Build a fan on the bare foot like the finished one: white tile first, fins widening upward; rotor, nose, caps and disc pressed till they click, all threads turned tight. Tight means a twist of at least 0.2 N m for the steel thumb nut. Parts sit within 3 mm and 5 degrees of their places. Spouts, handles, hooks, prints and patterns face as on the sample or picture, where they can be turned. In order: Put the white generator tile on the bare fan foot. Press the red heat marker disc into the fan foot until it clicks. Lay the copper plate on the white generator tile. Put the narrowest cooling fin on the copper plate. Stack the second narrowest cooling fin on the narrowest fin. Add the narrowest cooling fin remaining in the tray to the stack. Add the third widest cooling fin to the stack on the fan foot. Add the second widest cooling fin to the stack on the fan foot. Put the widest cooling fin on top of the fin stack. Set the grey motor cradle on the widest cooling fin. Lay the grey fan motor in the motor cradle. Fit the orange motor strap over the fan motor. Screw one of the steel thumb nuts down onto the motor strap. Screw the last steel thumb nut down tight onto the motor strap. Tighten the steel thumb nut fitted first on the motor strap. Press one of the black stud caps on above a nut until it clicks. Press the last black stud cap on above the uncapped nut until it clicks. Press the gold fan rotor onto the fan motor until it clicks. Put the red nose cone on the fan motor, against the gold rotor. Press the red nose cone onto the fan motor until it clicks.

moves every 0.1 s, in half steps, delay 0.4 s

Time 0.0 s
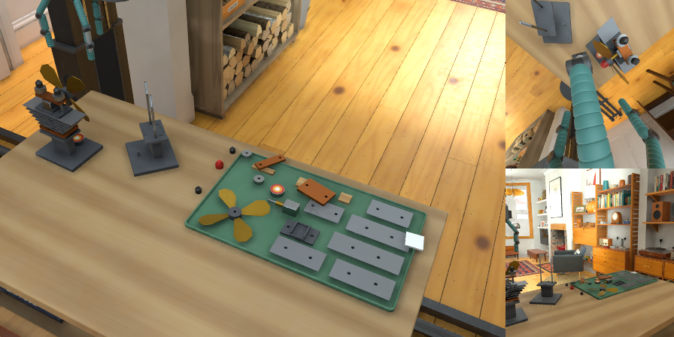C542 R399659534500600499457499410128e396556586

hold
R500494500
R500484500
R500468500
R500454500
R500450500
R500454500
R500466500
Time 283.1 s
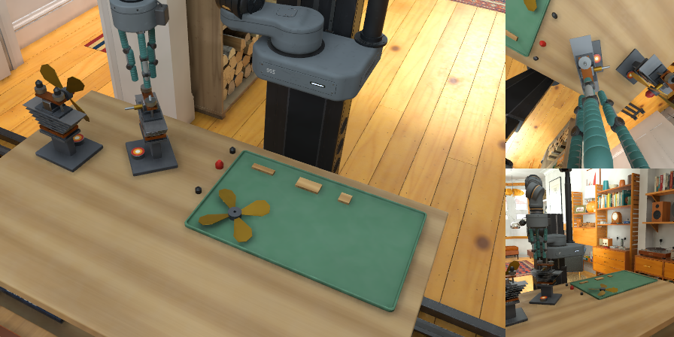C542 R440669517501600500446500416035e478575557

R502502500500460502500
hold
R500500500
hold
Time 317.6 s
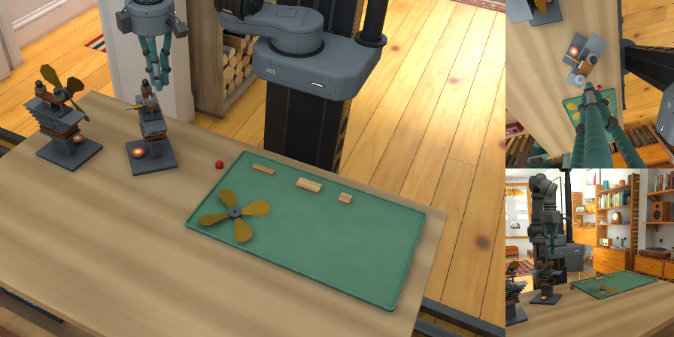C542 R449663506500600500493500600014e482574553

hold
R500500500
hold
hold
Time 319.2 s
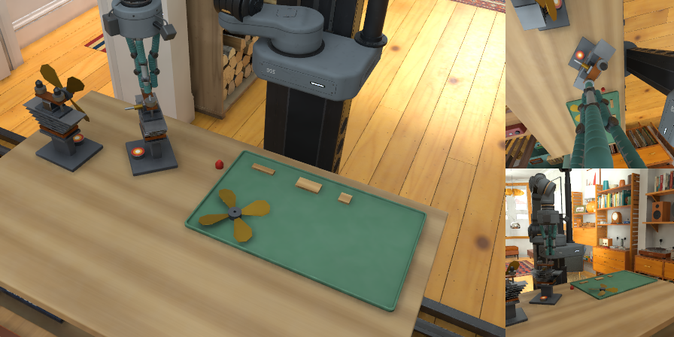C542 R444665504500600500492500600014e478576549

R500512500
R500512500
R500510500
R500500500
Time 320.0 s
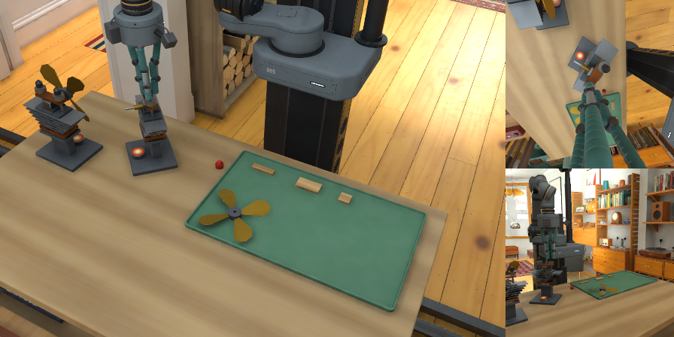C542 R444669504500600500492500600014e477576548

hold
R500504500
R500506500
R500508500
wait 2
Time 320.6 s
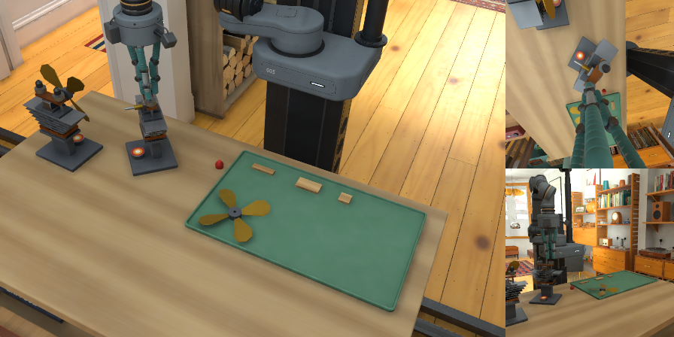C542 R444669504500600500492500600014e477576548

hold
R500508500
R500512500
R500516500
R498520500
R498522500
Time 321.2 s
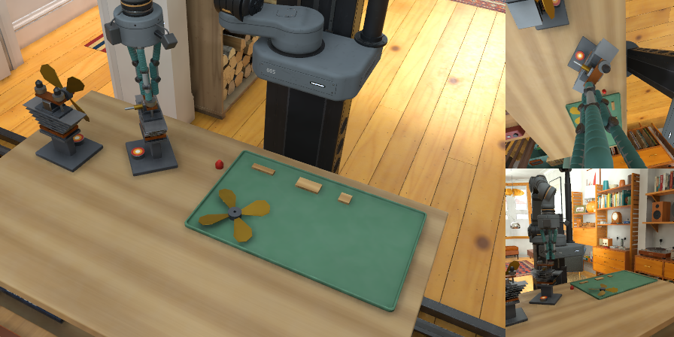C542 R444669504500600500492500600014e477577548

R498526500
R498524500
hold
hold
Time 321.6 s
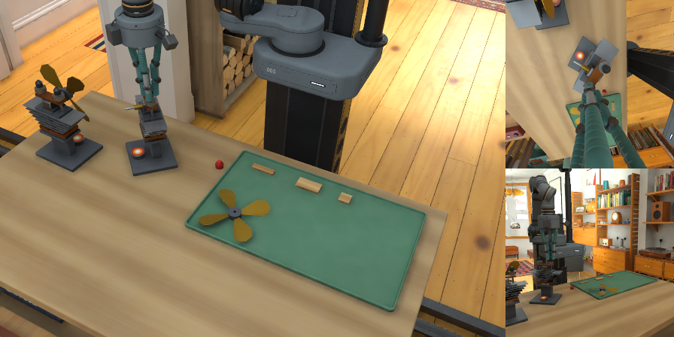C542 R444670504500600500492500600014e477577548

R498512500
R500502500502500498511
R500500500
hold
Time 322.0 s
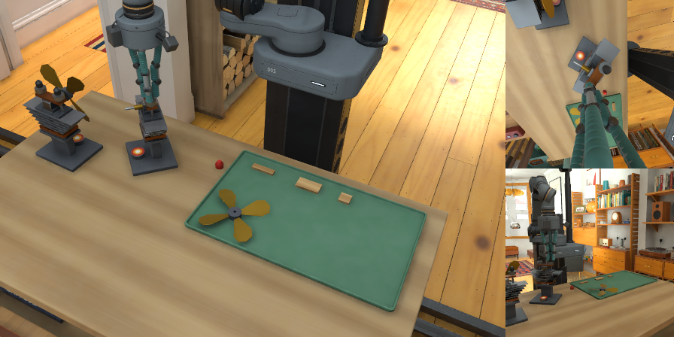C542 R444671504500600499492501600014e477577548

hold
hold
hold
R500486500
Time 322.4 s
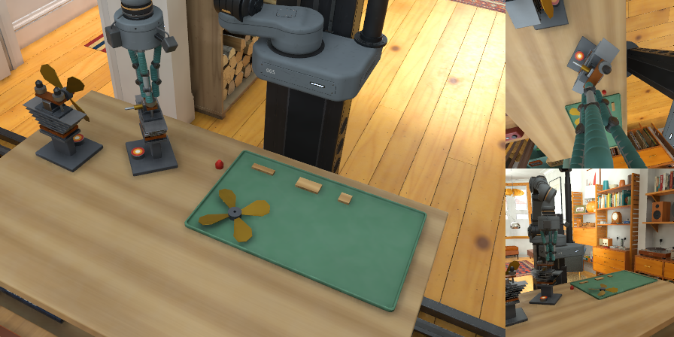C542 R444671504500600500492500600018e477577548

R502470498
R509458493498496498500
R519458483497492495500
R540482462494484489500
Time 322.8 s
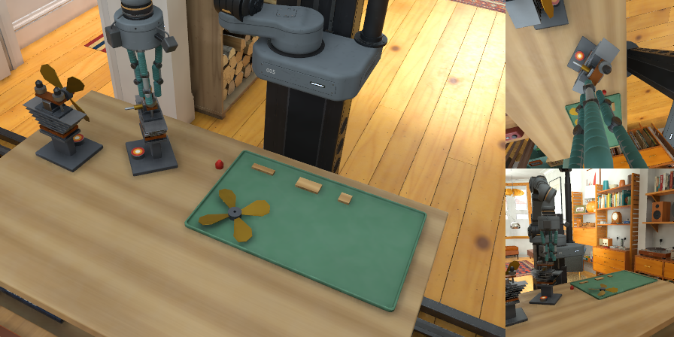C542 R444670504500600500492500600025e477576548

R564512443491474482500
R578536431485464477500
R584552428480458475521
R584562428474454472500
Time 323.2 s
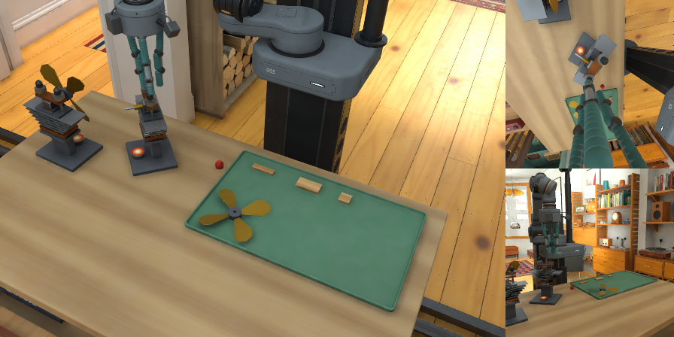C542 R447662501503600498488502599025e479575549

R582568428468452471500
R578572429462452472500e471548455
R577574433460454473500e472560457
R575574437457458477500
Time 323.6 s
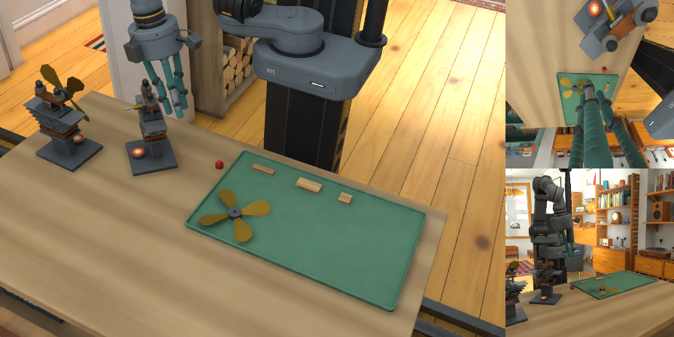C542 R467673484525596489459521588033e476579539

R570578438459462479500
R559576444464470484500
R550572451470478487500
R537560467477486492500
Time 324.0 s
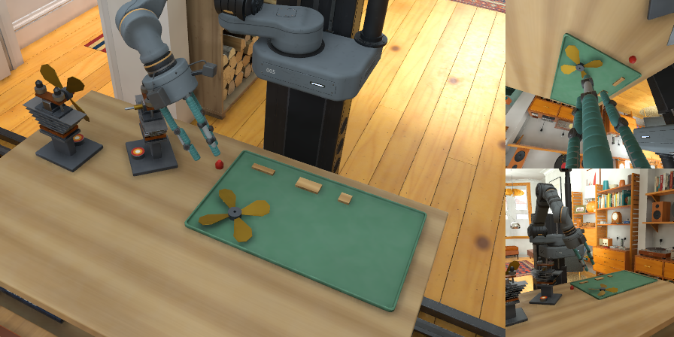C542 R484689469549584477439553559046e471592527

R523552479484492496500
R510538489
R503524496
R500510500
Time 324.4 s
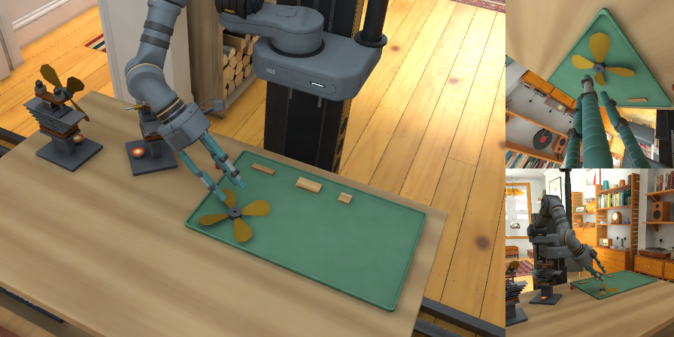C542 R495703459562573471436568535046e468604518

R500504502498500500500
hold
hold
hold
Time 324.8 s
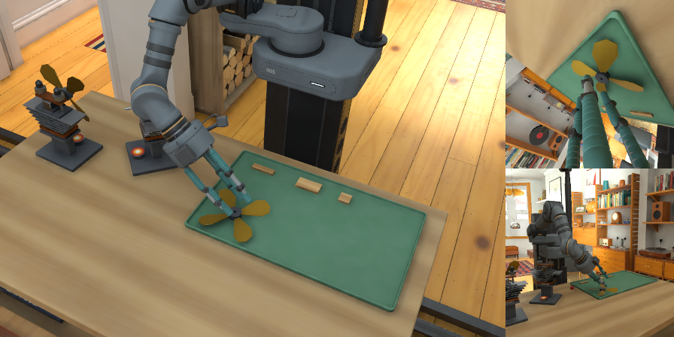C542 R497710457563571469436570531046e467612514

R498502500
R496504501
R493508503502500502500
R496510501
R500512500
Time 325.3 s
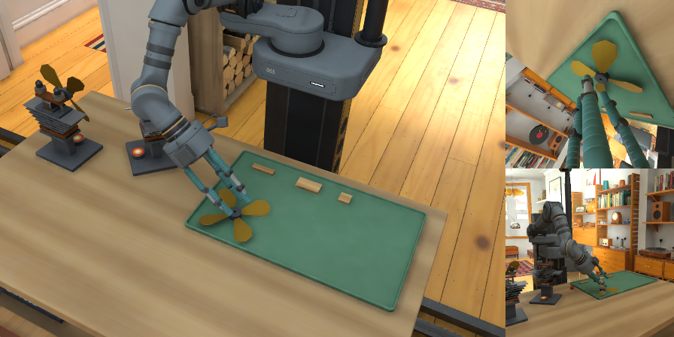C542 R497710457564571469436571530046e467613514

R500512500
R500512500
R500510500
R500510500
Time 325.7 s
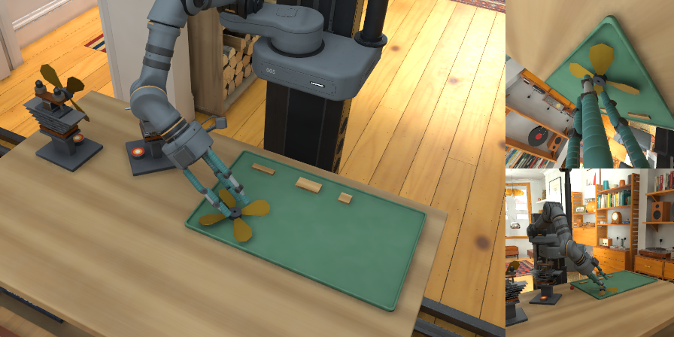C542 R496711457563571469435570530046e466613514

R500510500
R500512500
hold
hold
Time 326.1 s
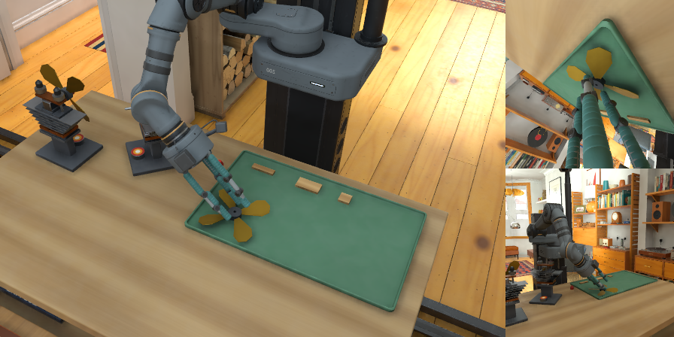C542 R496714457563571469435570530046e466615513

hold
R500500500500502498483
hold
hold
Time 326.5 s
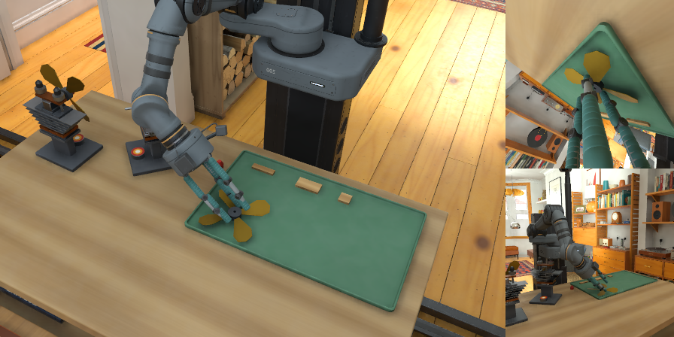C542 R496716457563571469435570530046e466617512

hold
hold
R500498500
R500494500
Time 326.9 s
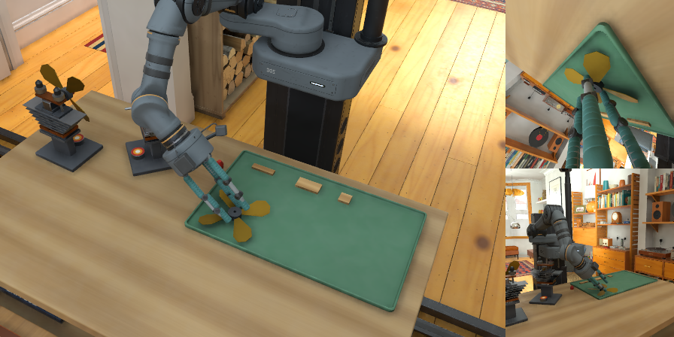C542 R496716457563571469436571531040e466617513

R500490500
R500484500
R500478502
R500478502500498502500
